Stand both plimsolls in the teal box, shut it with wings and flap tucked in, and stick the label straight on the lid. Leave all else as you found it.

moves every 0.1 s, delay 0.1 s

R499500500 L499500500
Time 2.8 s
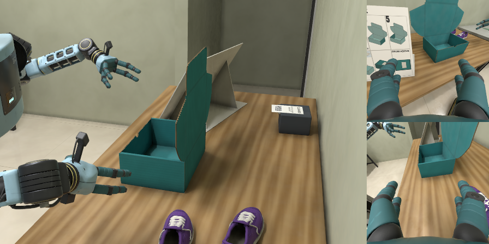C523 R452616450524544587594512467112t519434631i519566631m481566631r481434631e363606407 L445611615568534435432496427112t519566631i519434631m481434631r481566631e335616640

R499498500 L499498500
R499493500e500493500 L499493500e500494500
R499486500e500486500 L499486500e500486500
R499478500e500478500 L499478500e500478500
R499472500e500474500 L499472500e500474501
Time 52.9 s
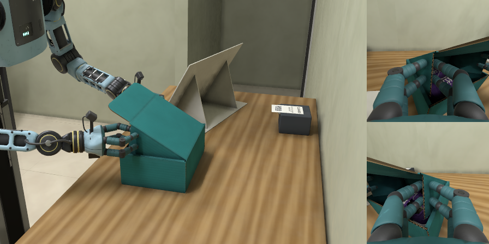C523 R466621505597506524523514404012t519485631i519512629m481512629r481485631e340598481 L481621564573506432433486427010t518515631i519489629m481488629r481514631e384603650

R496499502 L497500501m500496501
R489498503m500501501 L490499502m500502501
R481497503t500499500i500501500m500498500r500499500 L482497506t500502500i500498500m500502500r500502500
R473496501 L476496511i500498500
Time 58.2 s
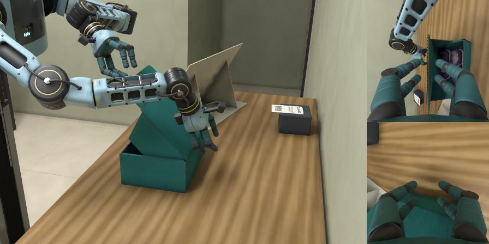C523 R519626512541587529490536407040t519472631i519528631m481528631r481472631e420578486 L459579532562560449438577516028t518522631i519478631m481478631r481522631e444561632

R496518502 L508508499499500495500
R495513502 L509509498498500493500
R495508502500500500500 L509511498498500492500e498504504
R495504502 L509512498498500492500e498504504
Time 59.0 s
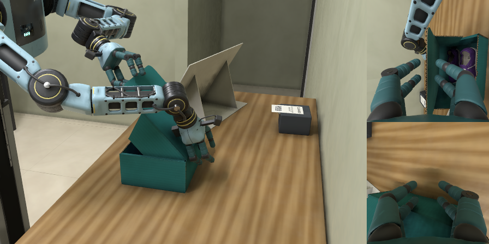C523 R517636513540586531490537408040t519472631i519528631m481528631r481472631e418581488 L466586530570548447450586513028t518522631i519478631m481478631r481522631e443564634

L500501501
Lt500496500i500505500m500504500r500495500
Rm500501500
Lt500496500m500504500
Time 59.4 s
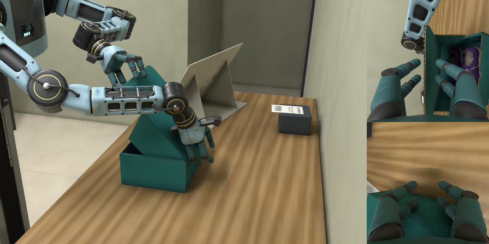C523 R516636513540586531491537408040t519472631i519528631m481528631r481472631e418581488 L467587530571546447452587512027t518522631i519479631m481478631r481522631e442565634

Lt500496500i500505500m500504500r500495500
Lt500496500i500505500m500504500r500495500
Lt500496500i500505500m500504500r500495500
Lt500496500i500505500m500504500r500495500
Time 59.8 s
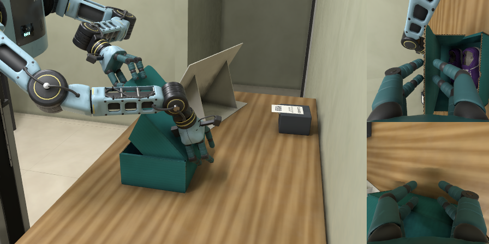C523 R516636513540586531491537408040t519472631i519528631m481528631r481472631e418581488 L466587530571546447453587512016t518516631i519485631m481483631r481516631e442565634

Lt500496500i500505500m500504500r500495500
Lt500496500i500505500m500504500r500495500
Rm500500499 Lt500496500i500499500m500504500r500495500
Lt500496500i500499500m500504500r500500499
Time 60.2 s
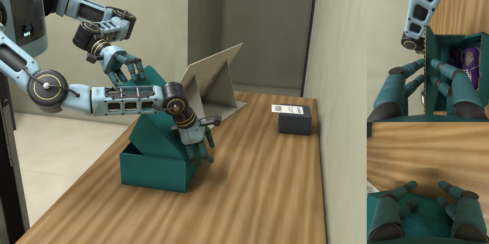C523 R516636513540586531491537408040t519472631i519528631m481528631r481472631e418581488 L466587530571546447453587512007t518512631i519489631m481488631r481511631e442565634

Lt500496500m500504500r500500499
Lt500496500m500502500
Li500502499m500499500
Lt500494497i500515494m500512495r500487495
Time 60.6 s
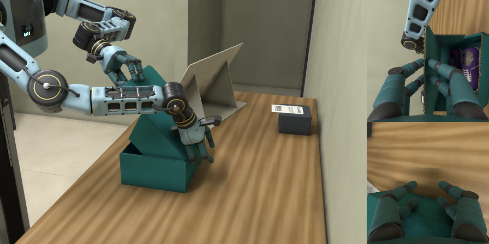C523 R516636513540586531491537408040t519472631i519528631m481528630r481472631e418581488 L467587530571546447452587512003t518507631i519488632m481491631r481511631e442565634

Rm500500501 L496504501499500497500t500483489i500532481m500529482r500470482
L494508502499500494500t500473480i500543465m500540466r500459466
L491513503498500491500t500473479i500543463m500540464r500458463
L490515503498500490500
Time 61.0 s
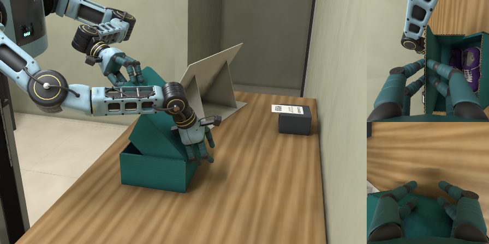C523 R516636513540586531491537408040t519472631i519528631m481528631r481472631e418581488 L466588530572544446455588512000t518504629i519491631m481494630r481507630e442566634

L491517503497500489500t500475482i500542463r500460465
L492518502497500488500m500540463
L494520502497500488500e493513501
L496521501497500488500e494512500
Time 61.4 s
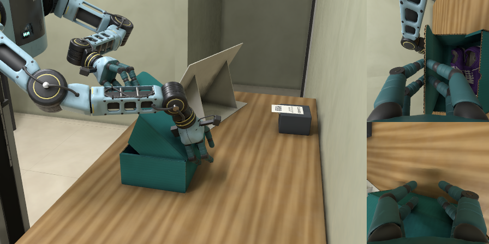C523 R516636513540586531491537408040t519472631i519528631m481528631r481472631e418581488 L462593531577531445467594508000t518503628i519491630m481494630r481506629e439571635

Rr500499500 L499521500498500490500
L501521500498500491500
L505521499499500493500
Rm500500499 L507521498499500494500
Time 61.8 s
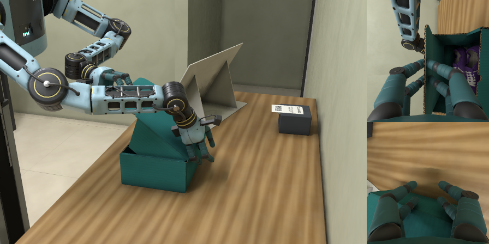C523 R517635513540586531492537408040t519472631i519528631m481528631r481472631e419580488 L460598531580520444479598505000t518503628i519491630m481494630r481506629e437575634

R497500501499501499500r500499499 L510520498500500495500
R496500501499501498500 L513520497500500497500
R496500501499502497500 L514519497500499498500t500474481
R496499501499502496500r500498500 L511518497t500477486i500532476m500534475r500469476
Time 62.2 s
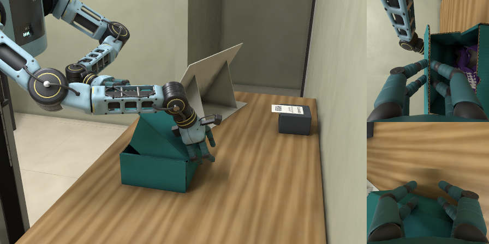C523 R517635513541586531492537407040t519472631i519528631m481528630r481473631e419580488 L461603531581514443486599504000t518507630i519495628m481493629r481505629e435578634

R496499501498501494500r500497500 L509516498t500489495i500510495m500513494r500488493
R496499501498501493500m500501501 L508515499t501498498i500495501m500498501r500501499e500501497
R496498501498501492500e487509489 L507515499499500504500t501499498i500492501m500497501r500503499e501499498
R497498501498501491500 L506514499500501506500t501502499i500489502m500495502r500507500
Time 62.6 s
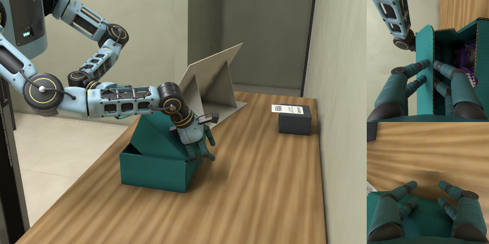C523 R517634513547583529494536407040t519472631i519528631m481528631r481472631e416583486 L463607531582513444488599504000t518512631i519495628m481489629r481506629e435580633

R497499501498501490500 L505513499501501508500t501510499i500481502m500489502r500516501
R497498501498501490500r500498501 L503512499501501509500t501512499i500486502m500489502r500515502
R496498501498501489500 L502512499502501511500t501511499m500490501
R496498502497501489500 L500512500502501512500t500504501
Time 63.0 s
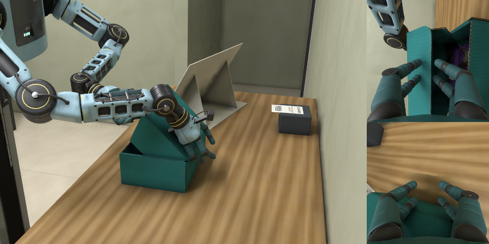C523 R517633513556579527497534406040t519472631i519528631m481529631r481471631e412585483 L464612530581519445481598505027t519522630i519479630m481476631r481520630e435579632

R496497502497500488500m500499500 L498512500503501514500t500500501
R496497502497500488500 L497512501503500515500t500498501m500502501
R496497502497500487500 L496514501504500516500m500505500
R497497502497501487500 L496514501504500516500m500508500
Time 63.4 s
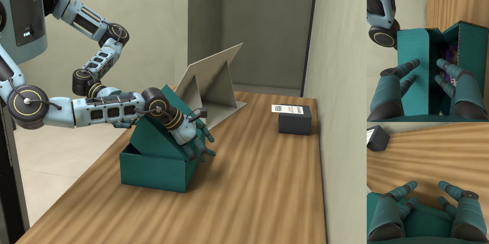C523 R517632513565572524502530405040t519472631i519528631m481528631r481471631e407589481 L463616530577532445467594508030t519524631i519477631m481468632r481523631e435579633

R497497501497501487500 L496515501504500517500m500509500e504493500
R497497501497500487500r500499500 L496516501504500517500m500510500
R497497502498500487500 L497516501504501516500m500509499
R497497502497500487500 L497517501504501515500m500507499
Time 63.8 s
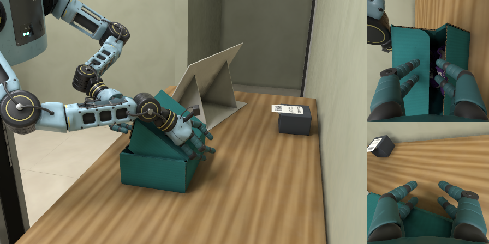C523 R517631513575562522506526404040t519472631i519528631m481528631r481471631e403591480 L462621531570548447451586512030t519523631i519477631m481475631r481523631e435578633

R496497502497500486500 L497517502503500514500m500505500
R496497502497500485500 L496517502503500513500m500502500
R496497502497500484500m500499499 L496516502503500512500m500500501
R496497502497501484500 L495515502502500510500m500497501
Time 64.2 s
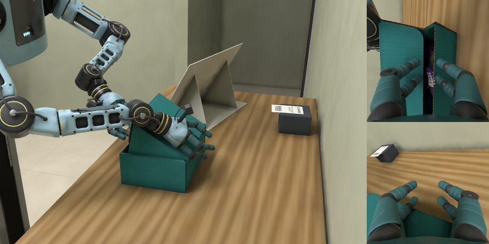C523 R516630513583553520509522403040t519472631i519528631m481528631r481471631e398595480 L461626531563558449440578515030t519523631i519477631m481482630r481523631e436577633

R496498502497501488500m500500499r500500499 L497511502502500507500m500496501
Rr500501500 L498506501501500504500m500494501
Rm500501500 Lm500493501
Lm500491502
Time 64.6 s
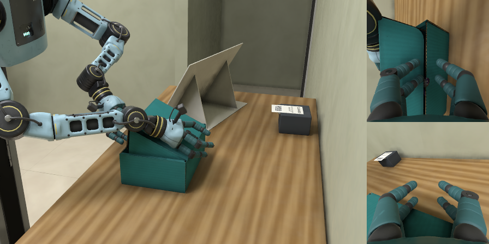C523 R516628513589542518512518402040t519472631i519528631m481528630r481471631e394598482 L459630532557565450433572517030t519523631i519477631m481483630r481523631e436578633

Lm500490502
Rm500500501 Lm500490502
R499500501500500497500 L498498501m500489502
R498499501499500493500 L493497503m500489502
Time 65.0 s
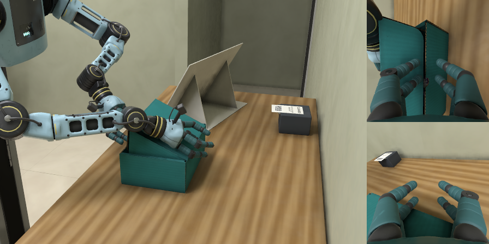C523 R516628513589542518512517402040t519472631i519528631m481528631r481472631e393598482 L459631532557566450432572517030t519523631i519477631m481481630r481523631e436578633

R498499501498501491500 L489495505m500489502e502497504
R497498501498501490500 L488493507500500501500
R497499501498501491500 L490488509501500502500m500492501
R498498501498500492500 L492482512501500504500m500499500
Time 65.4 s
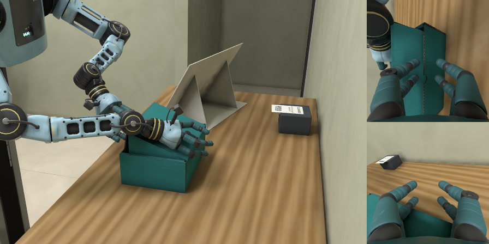C523 R515627513592534517513515402040t519472631i519528631m481528631r481472631e391600484 L456629533557566450432571517030t519523631i519477631m481472632r481523631e436577634

L496475514502500506500m500505499
L501469517502500508500m500507499
R500498500501501500500 L508468516503500510500
R500496499502500504500e505495491 L515472515503500510500
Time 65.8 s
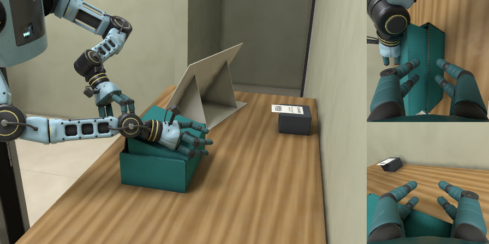C523 R515627513594530517514512402040t519472631i519528631m481528631r481472631e390601486 L455621538552571452427566519030t519523631i519477631m481475631r481523631e437573639

R501493498502500508500e510490484 L523479511503500511500e509474510
R501490496503500511500e514485478 L529487507503500511500e508477506
R500488495503500513500 L530495504502500511500e507482501
R499485494503500512500 L524503503502500510500
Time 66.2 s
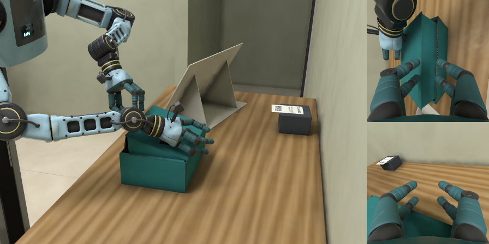C523 R516626513592536517512516402040t519472631i519528631m481528631r481472631e392599482 L461615541544577454421557521030t519523631i519477631m481477631r481523631e440565643

R498481494502500509500 L514511502502500510500
R498478494 L504518502502500509500
R497477494 L497522502502500509500
R498477494 L494524502502500509500
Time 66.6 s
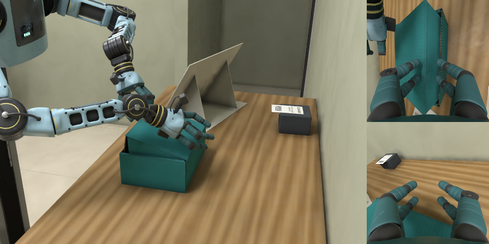C523 R515619510587546518510520403040t519472631i519528631m481528631r481472631e395595476 L467619542533584456414546522030t519523631i519477631m481477631r481523631e441563642

R498478494 L494525502502500509500
R498479494 L496524502503500509500
R498481495 L497522502502500508500
R498485496 L498518501502500507500m500502500
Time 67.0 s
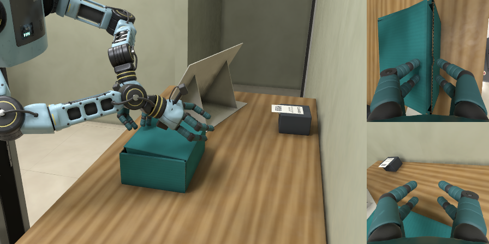C523 R515612508587546518510520403040t519472631i519528631m481528631r481472631e395593473 L466627542524588459410536523030t519523631i519477631m481476631r481523631e441566640

R499489498 L498513501501500505500
hold
R499497500 Lm500503499
Lm500504499
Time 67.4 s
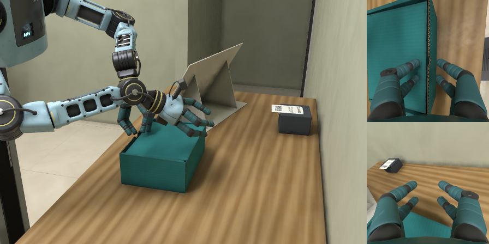C523 R515609507587546519510520403040t519472631i519528631m481528631r481472631e395592472 L465631542520589460408531524030t519523631i519477631m481475631r481523631e440567639

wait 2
L499502501499500498500t500495500i500504500m500506500r500496500
L500504501499500495500m500505500
L500505501498500494500t500495500r500496500
L500506500498500494500t500495500i500504500m500505500r500496500
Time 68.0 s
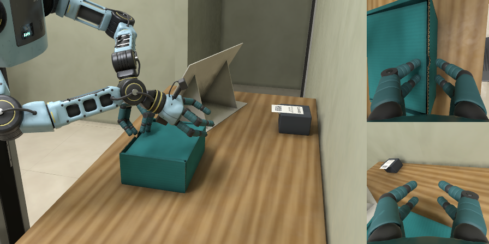C523 R515609507587546519510520403040t519472631i519528631m481528631r481472631e395592472 L465631542521589459408532524027t519521631i519479631m481477631r481522631e440568639

L500506500499500496500i500504500m500505500r500496500e499501500
hold
hold
Lm500505500
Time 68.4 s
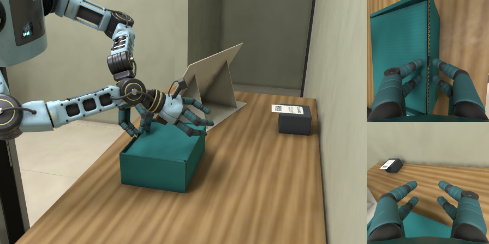C523 R515609507587546519510520403040t519472631i519528631m481528631r481472631e395591472 L465632542527587458411539523016t519515631i519484631m481479631r481516631e440568639

hold
hold
L499503501500500502500t500510500i500491500m500495500r500509500
L498500501500500504500m500494500
L498496501m500494500
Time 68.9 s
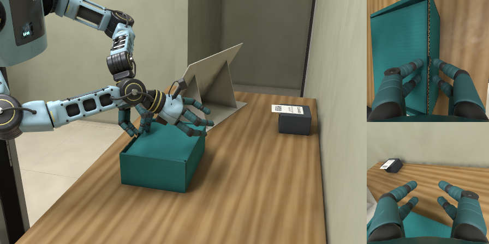C523 R515609507587546519510520403040t519472631i519528631m481528631r481472631e395591472 L465632542527587458411539523022t519519631i519481631m481478631r481519631e440568639

L498490501500500504500m500495500
L498482501500500502500m500498500
L497475502500500500500m500500501
L497465504499500496500m500501500
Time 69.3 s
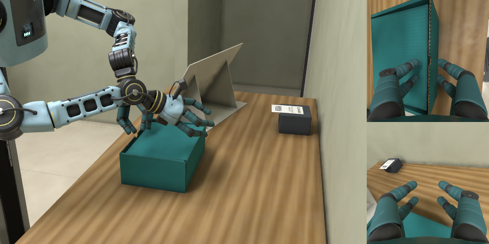C523 R515609507587546519510520403040t519472631i519528631m481528631r481472631e395591472 L465629543524588458410536523033t519525631i519476631m481473631r481524631e440567640

L496457507498500494500
L496451510498499494500m500501500e503479515
R499499501 L495449512
L494446518
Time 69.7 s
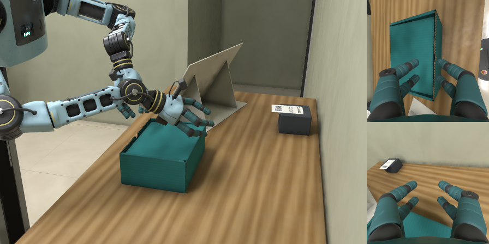C523 R515609507587546519510520403040t519472631i519528631m481528631r481472631e395591472 L464614545529585457412542522033t519525631i519475631m481474631r481525631e441562644

L491445525
L490444531500499501500
L491445535
L493446536e488472532
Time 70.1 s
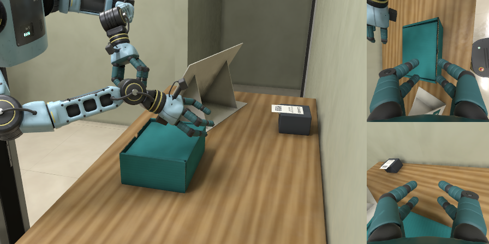C523 R515609507587546519510520403040t519472631i519528631m481528631r481472631e395591472 L462598552530585457412542521034t519525631i519475631m481475631r481525631e440554652

L495448534500499500500e487472528
L496454528
L497463522
L497477513
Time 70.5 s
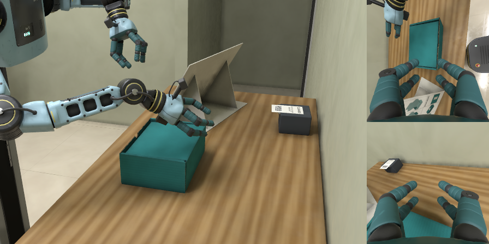C523 R515609507587546519510520403040t519472631i519528631m481528631r481472631e395591472 L460580564531585457412542520034t519525631i519475631m481475631r481525631e436545662

hold
L499496502
hold
hold
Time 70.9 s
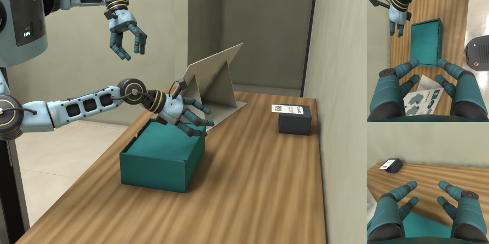C523 R515609507587546519510520403040t519472631i519528631m481528631r481472631e395591472 L460576566531585457412542520034t519525631i519475631m481475631r481525631e434543665

B502501501
B508504506
B517508512
B526513518
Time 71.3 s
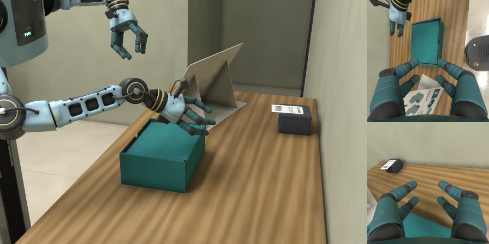C523 R516609509587546519511520403040t519472631i519528631m481528631r481472631e397591472 L461575567531585457412542520034t519525631i519475631m481475631r481525631e435542666

B533517524
B540521529
B546524533
B551526537
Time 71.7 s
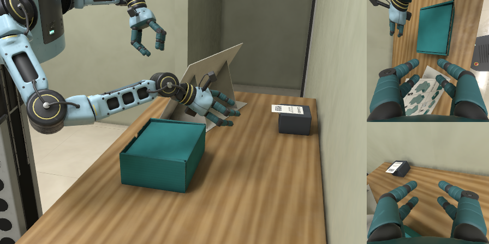C523 R537609528585546526519520404040t519472631i519528631m481528631r481472631e417591481 L478576582534585460410542512034t519525631i519475631m481475631r481525631e442543676

B553528539
B554529540
B554529539
B553527538
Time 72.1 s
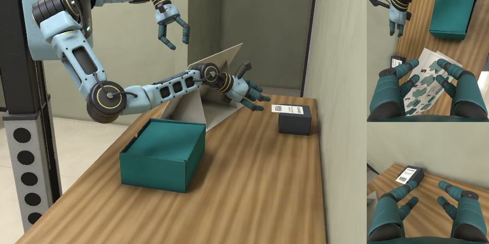C523 R561609555582546534528520406040t519472631i519528631m481528631r481472631e450591498 L496576603538585463409542503034t519525631i519475631m481475631r481525631e453543695

B550526536
B545523533
L498499499 B539520529
B532517524
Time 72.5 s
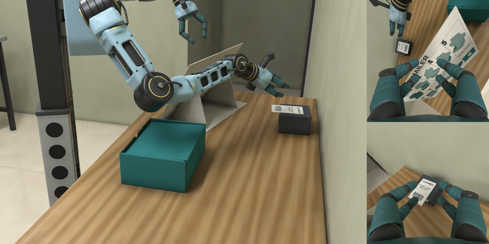C523 R583609587578547543538520410040t519472631i519528631m481528631r481472631e479592518 L514576627542585468409542494034t519525631i519475631m481475631r481525631e461542714

B525513518
B516508511
hold
hold
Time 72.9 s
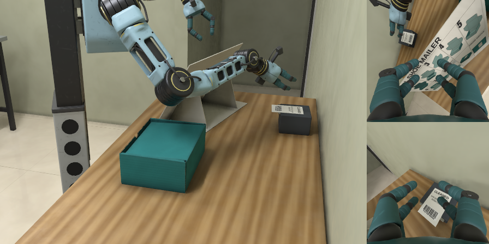C523 R593609605575547547543520412040t519472631i519528631m481528631r481472631e493592529 L522576641543585470410542488034t519525631i519475631m481475631r481525631e464542724

hold
hold
hold
hold
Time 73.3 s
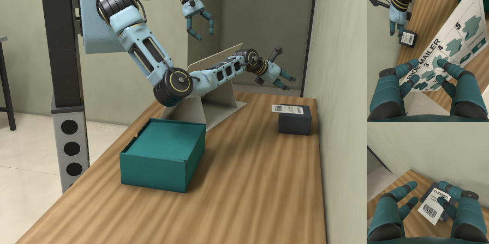C523 R593609604575546547543520412040t519472631i519528631m481528631r481472631e493592529 L521575640544585470410542489034t519525631i519475631m481475631r481525631e464542724

hold
hold
hold
hold
